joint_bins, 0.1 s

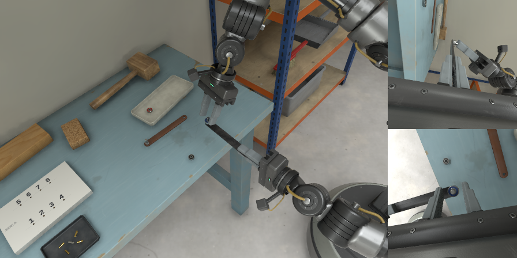R joints -21 120 17 115 -52 5 -45, 500 -497 122, 42 -1 -91, -3 -100 0, 34. L joints 55 -13 -70 72 -15 -2 -41, 491 -356 94, 13 -99 -1, 0 -1 100, 4. Torso joints 600. Camera 813 -11 751, -31 -57 -76, -81 58 -11

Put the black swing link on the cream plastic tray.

128 128 128 128 128 128 128 1 128 128 128 128 128 128 128 0 128
